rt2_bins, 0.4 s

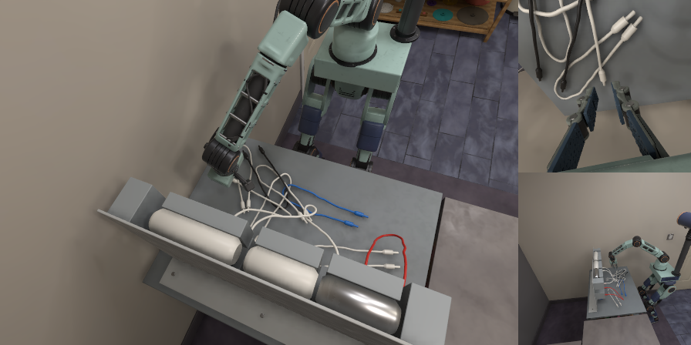R 530 -228 101, -22 -27 -94, 97 -8 -21, 26. Base. Camera 858 149 948, -38 -30 -87, -40 90 -14

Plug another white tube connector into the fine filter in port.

0 122 123 106 124 129 119 207 128 128 128
